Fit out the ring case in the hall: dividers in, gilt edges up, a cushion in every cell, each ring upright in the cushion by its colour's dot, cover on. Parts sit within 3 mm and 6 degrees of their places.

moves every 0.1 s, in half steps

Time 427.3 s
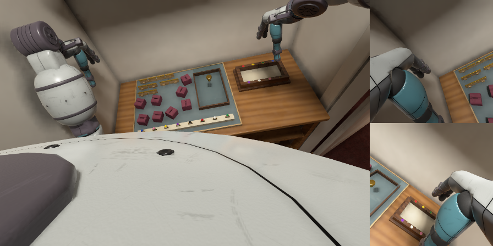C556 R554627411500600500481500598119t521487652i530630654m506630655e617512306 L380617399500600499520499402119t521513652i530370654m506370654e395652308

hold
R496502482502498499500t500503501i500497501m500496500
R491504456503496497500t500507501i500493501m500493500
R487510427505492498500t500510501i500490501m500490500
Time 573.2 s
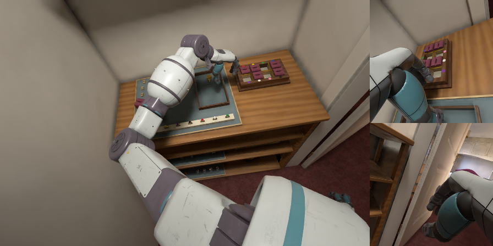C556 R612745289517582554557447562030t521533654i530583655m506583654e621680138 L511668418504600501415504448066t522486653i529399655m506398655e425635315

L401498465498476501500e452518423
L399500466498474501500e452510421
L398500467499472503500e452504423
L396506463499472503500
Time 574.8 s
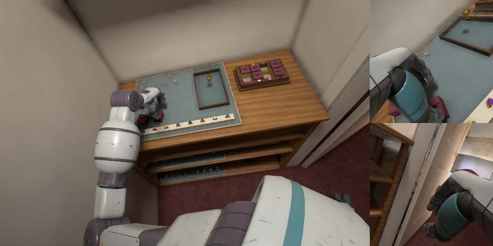C556 R612745289518582554557447562030t521533654i530583655m506583654e620680138 L429680390502600504479504402066t522486653i529399655m506398655e411652253

L474514492499494503500
hold
L500502500
hold
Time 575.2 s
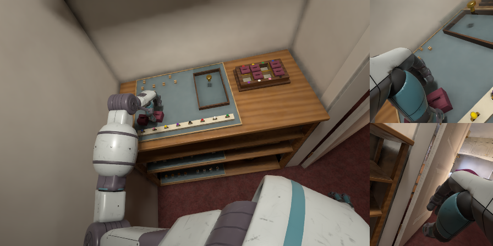C556 R612745289518582554557447562030t521533654i530583655m506583654e620680138 L426681389501600503482504402066t522486653i529399655m506398655e411652251

L500502500t500497500i500501500m500502500
L500516500t500494500i500505500m500505500
L500530500500502500500t500494500m500505500
L500536500t500495500i500505500m500505500
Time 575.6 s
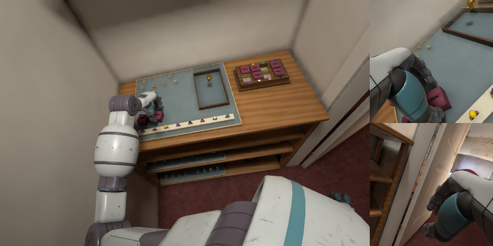C556 R612745289518582554557447562030t521533654i530583655m506583654e620680138 L426685388501600503481503402058t522481653i529403655m506402655e412653251

L500532500t500496500i500505500m500505500
L500520500i501505500m500505500
Lt500497500i501506500m500505500
Lt500497500i500506500m500505500
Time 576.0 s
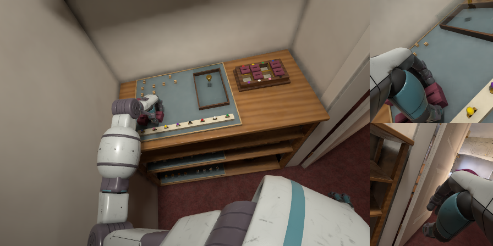C556 R612745289518582554557447562030t521533654i530583655m506583654e620680138 L426689388501600503481503402048t522477653i530409655m506409655e413654250

Lt500496500i500506500m500505500
Lt499500500i500501500m500501500
Lt500494499i500504499m500501499
Lt501487498i500508498m500503498
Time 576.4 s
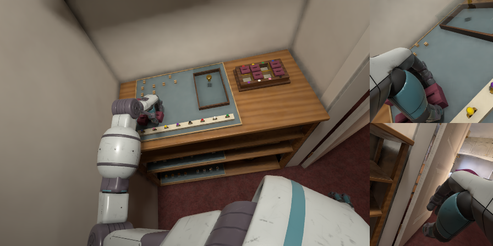C556 R612745289518582554557447562030t521533654i530583655m506583654e620680138 L426689388501600503481503402046t521477653i530411655m506411655e413654250

L501498502t501481496i500511497m500506498
L516484506t501482497
L534466511500498500500t501482497i499512498m500506499
L558452518500496500500t502482497
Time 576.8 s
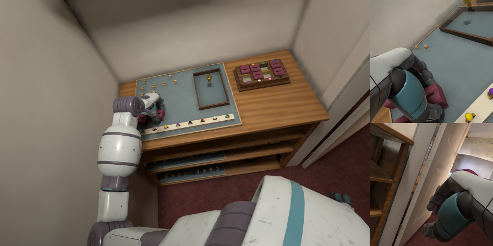C556 R612745289518582554557447562030t521533654i530583655m506583654e620680138 L429686390501600503481504402043t521475653i530412654m506411654e412654252

L577446525498494501500
L588446531498494501500
L593450531500496500500e510500561
L594456530499496498500
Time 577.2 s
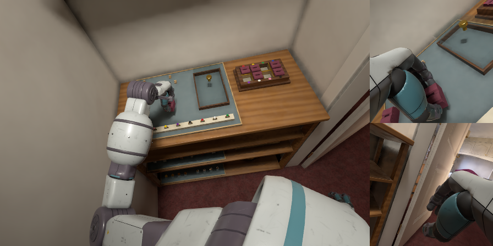C556 R612745289518582554557447562030t521533654i530583655m506583654e620680138 L447675395500600503485503401043t521475653i530412655m506412654e413653263

L595462532499494498500
L598470533500494500500
L600478532500494500500
L602484533
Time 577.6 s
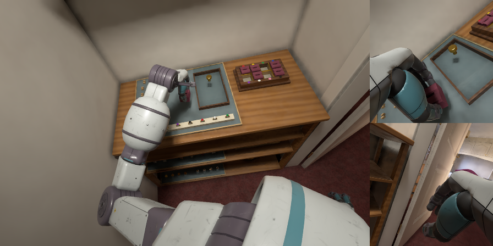C556 R612745289518582554557447562030t521533654i530583655m506583654e620680138 L467668402500600502490502401043t522475653i530412655m506412654e417652278

L603488535500496500500
L603494535500496500500
L602496533499496498500
L604498532499496498500
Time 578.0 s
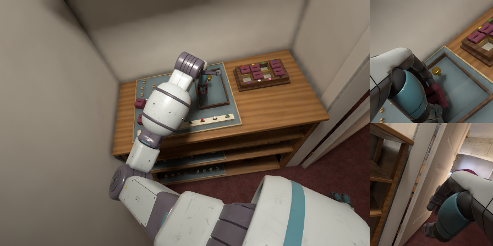C556 R612745289518582554557447562030t521533654i530583655m506583654e620680138 L489667410500600502493502400043t522475653i530412655m506412654e424652295

L605498534502494499500
L603500535502494499500
L602500533
L602500533500496500500
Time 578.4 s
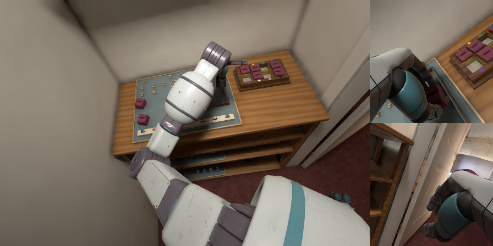C556 R612745289518582554557447562030t521533654i530583655m506583654e620680138 L511667417500600502497502400043t522475653i530412655m506412654e439654309

L602502533500496500500
L603506535502496499500
L603508535502496499500
L602510533502494499500
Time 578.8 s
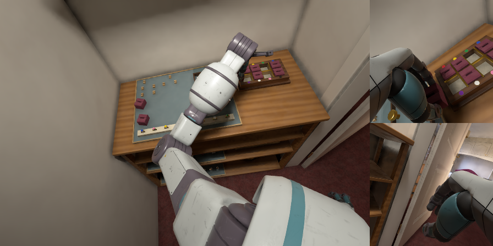C556 R612745289518582554557447562030t521533654i530583655m506583654e620680138 L533668424500600501500501400043t522475653i530412655m506412654e458657321

L602512533500494500500
L602518533500494500500
L602520533502494499500
L597524531502494499500
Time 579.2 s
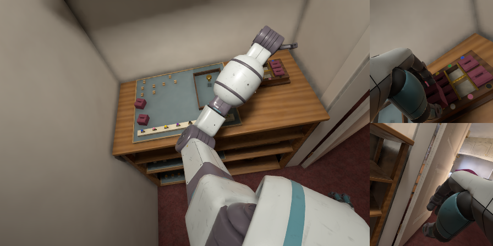C556 R612745289518582554557447562030t521533654i530583655m506583654e620680138 L555671431500600501505501400043t522475653i530412655m506412654e479658329

L590524530502496499500
L566526521
L538528512502498499500
L513520505
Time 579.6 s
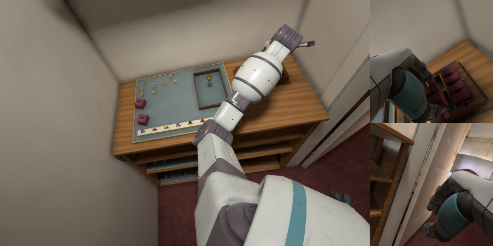C556 R612745289518582554557447562030t521533654i530583655m506583654e620680138 L570677436500600501507501400043t522475653i530412655m506412654e493658332

L501508502
hold
hold
hold
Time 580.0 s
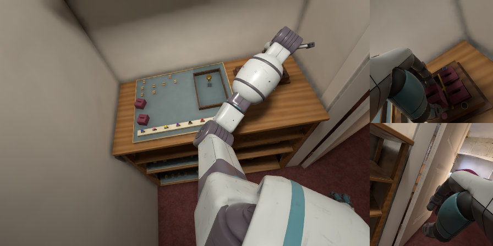C556 R612745289518582554557447562030t521533654i530583655m506583654e620680138 L570677436500600501508501400043t522475653i530412655m506412654e493659332

L500504500
L500508500502500499500
L500510500
L500510500
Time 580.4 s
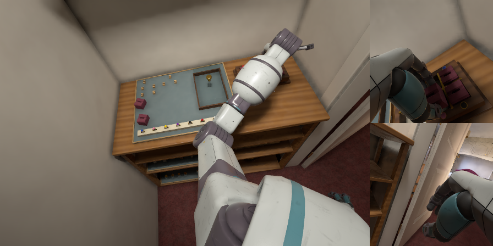C556 R612745289518582554557447562030t521533654i530583655m506583654e620680138 L570679436501600502508502400043t522475653i530412655m506412654e493659331

L500510500
L500512500
L500512500
L500510500
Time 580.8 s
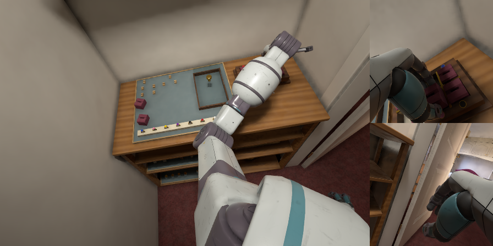C556 R612745289518582554557447562030t521533654i530583655m506583654e620680138 L570681436501600502508502400043t522475653i530412655m506412654e493660330

L500510500
L500510500
L500510500
L500510500
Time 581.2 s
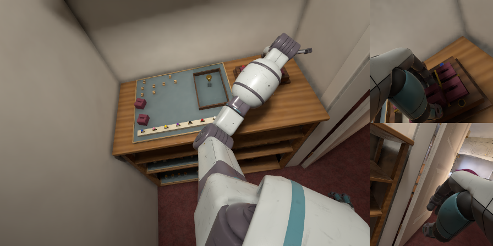C556 R612745289518582554557447562030t521533654i530583655m506583654e620680138 L570684436501600502508502400043t522475653i530412655m506412654e493661330

L500510500
L500512500
L500512500
L500510500
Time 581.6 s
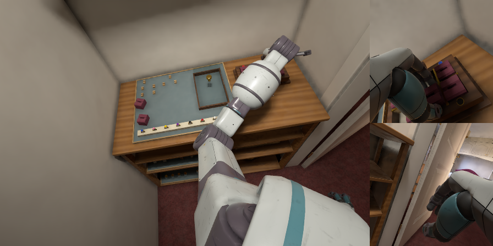C556 R612745289518582554557447562030t521533654i530583655m506583654e620680138 L570686436501600502508502400043t522475653i530412655m506412654e493661329

L500506500
hold
hold
L500504500t500490498i500507498m500503499
Lt500499500i500501500m500501500
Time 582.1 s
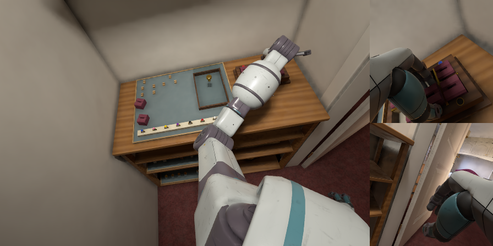C556 R612745289518582554557447562030t521533654i530583655m506583654e620680138 L570686436501600502508502400044t521476653i530412655m506411655e493661329

L500502500500500500500t500501500i500499500m500499500
hold
Lt500501500i500499500m500499500
Lt500501500m500499500
Lt500505500i500496500m500495500
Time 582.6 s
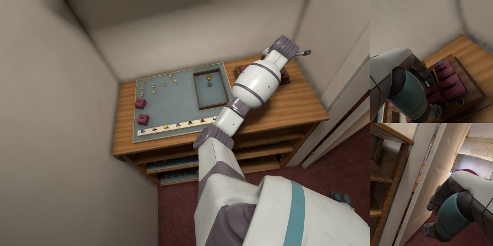C556 R612745289518582554557447562030t521533654i530583655m506583654e620680138 L570686436501600502508502400047t521477653i530409655m506409655e493661329

L499498498t500510500i500490499m500491499
L495480498t500514500i500488499m500490499
L485460496t500509500i500493500m500494500
L458454488500502500500t500501500e457490502
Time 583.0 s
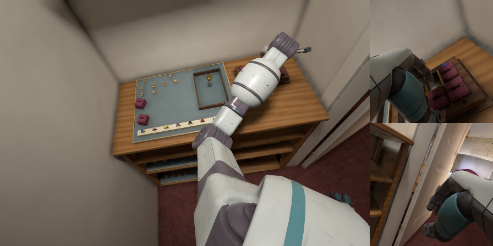C556 R612745289518582554557447562030t521533654i530583655m506583654e620680138 L568680435501600502507502400070t521489653i530398655m506399654e492661329

L429460477500504500500t500497500e426494491
L406462472500504500500
L401462470500506500500t500498500
L401466470498506501500
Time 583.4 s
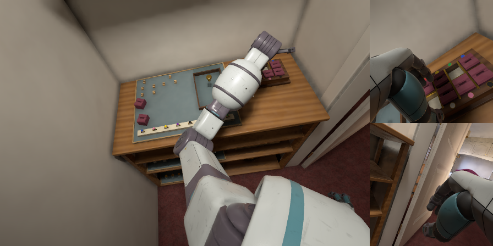C556 R611745289518582554557447562030t521533654i530583655m506583654e620680138 L549672430501600503504503400067t522486653i530398655m506399655e475660326

L401472470498506501500
L398478469
L397484469497504499500
L397488469497506499500
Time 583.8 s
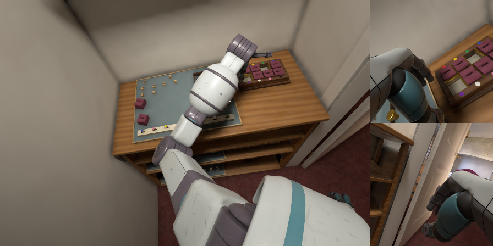C556 R612745289517582554557447562030t521533654i530583655m506583654e620680138 L527668423501600503500503400067t522486653i530398655m506399655e456658319

L396492468
L396496468500504500500
L397498469500504500500
L397500469498504501500
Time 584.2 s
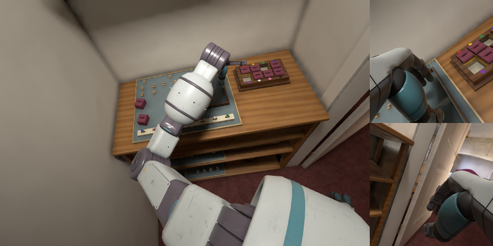C556 R612745289517582554557447562030t521533654i530583655m506583654e621680138 L506667416501600503497503400067t522486653i530398655m506399655e437654307

L396500468498504501500
L397500469498504501500
L398500469500504500500
L398500469501504502500
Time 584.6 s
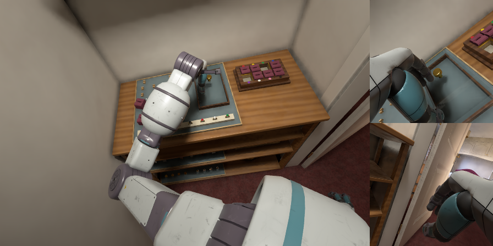C556 R612745289517582554557447562030t521533654i530583655m506583654e621680138 L484667410502600503493503400067t522486653i530398655m506399655e423651293

L396502468499504503500
L397502469498504501500
L397502469500504500500
L398506469500504500500
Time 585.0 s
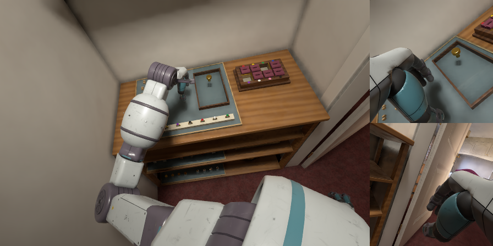C556 R612745289517582554557447562030t521533654i530583655m506583654e621680138 L462667403501600503490504401067t522486653i530398655m506399655e415650278

L398508469498504501500
L398512469499506503500
L398516469
L399522470500504500500
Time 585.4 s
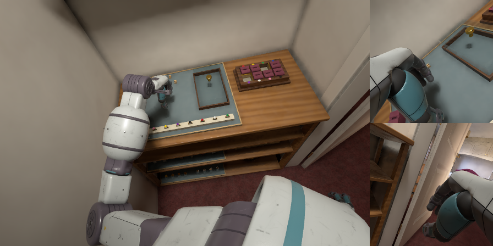C556 R612745289518582554557447562030t521533654i530583655m506583654e620680138 L440670396501600503486503401067t522486653i530398655m506399655e411650265

L399526470500504500500
L401530470501504502500
L403532469499504503500
L406534472498504501500
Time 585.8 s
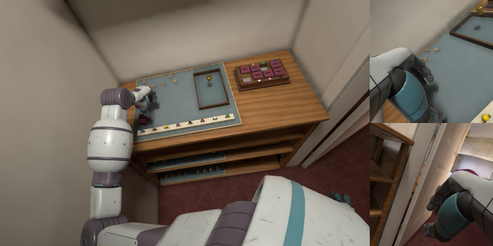C556 R612745289518582554557447562030t521533654i530583655m506583654e620680138 L419676390501600503483503402067t522486653i530398655m506399655e409650254

L414536475500504500500
L432530480
L454520485
L477510493
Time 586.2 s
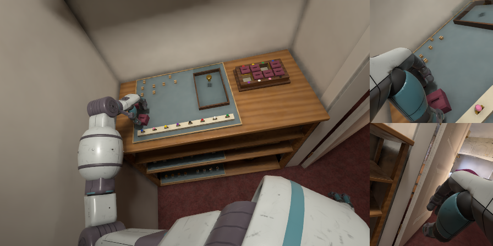C556 R612745289518582554557447562030t521533654i530583655m506583654e620680138 L406682386502600503481504402067t522486653i530398655m506399655e409650249

hold
hold
hold
L501516502499502503500t500496500i500503500m500504500
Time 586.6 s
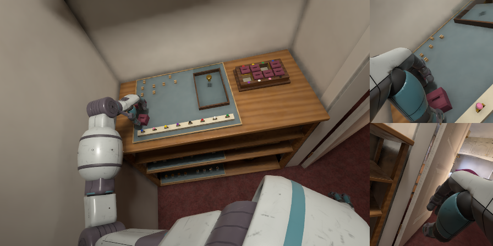C556 R612745289518582554557447562030t521533654i530583655m506583654e620680138 L406682386501600503481503402066t522486653i530398655m506399655e409650249

L501530502499504503500t500495500i500505500m500505500
L501534502t500495500m500505500
L501530502t500496500i500505500m500505500
L500518500t500496500i500506500m500505500
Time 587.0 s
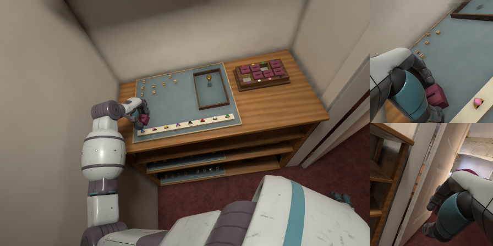C556 R612745289518582554557447562030t521533654i530583655m506583654e620680138 L406689386500600503480503402054t522480653i530405655m506406655e410651249

Li500506500m500505500
Lt500496500i500506500m500505500
L500500500i500506500m500505500
Lt499496500i500506500m500505500
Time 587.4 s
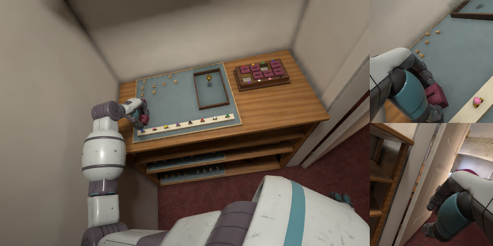C556 R612745289518582554557447562030t521533654i530583655m506583654e620680138 L406689386500600503480503402046t522477653i530411655m506411655e410652249

Lt500497499i500503499m500501499
Lt500490499i500506499m500502499
L503498501t501483497i500509497m500504498
L515480504t501482497i500511498
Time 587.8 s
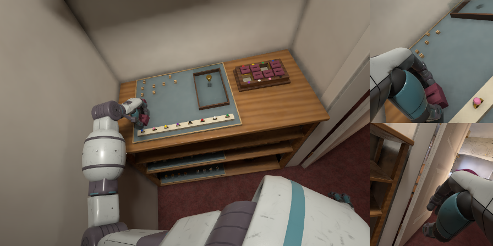C556 R612745289518582554557447562030t521533654i530583655m506583654e620680138 L406688386500600503480503402043t521476653i530412655m506412654e410652249

L532458512500498500500t502481496i500512497m500507498
L555442519500496500500t502482497
L572436525500494500500
L580434528500494500500
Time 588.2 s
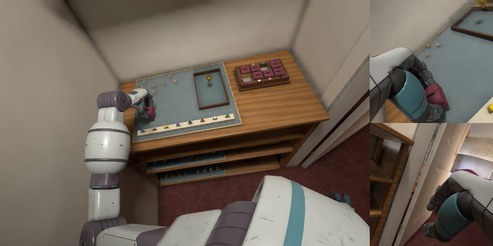C556 R612745289518582554557447562030t521533654i530583655m506583654e620680138 L419676390500600503483503402043t522476653i530413654m506412654e409650253

L580436528
L584442531499496498500
L591448532499494498500
L595458532500494500500
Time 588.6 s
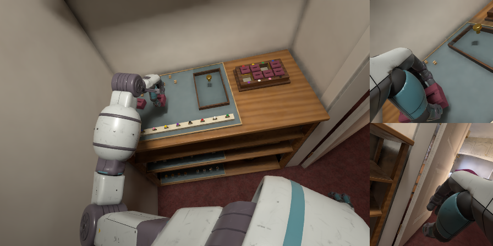C556 R612745289518582554557447562030t521533654i530583655m506583654e620680138 L437664397500600503487503401043t522476653i530413654m506412654e408647263

L598466533500494500500
L599474535500494500500
L599480535500496500500
L601490536499496498500
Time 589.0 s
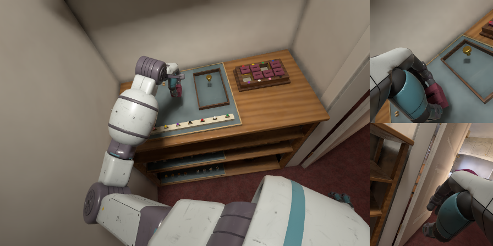C556 R612745289518582554557447562030t521533654i530583655m506583654e620680138 L458659404499600503491502400043t522476653i530413654m506412654e410644277

L601494536499496498500
L601498536500494500500
L601498536502494499500
L603500535502496499500
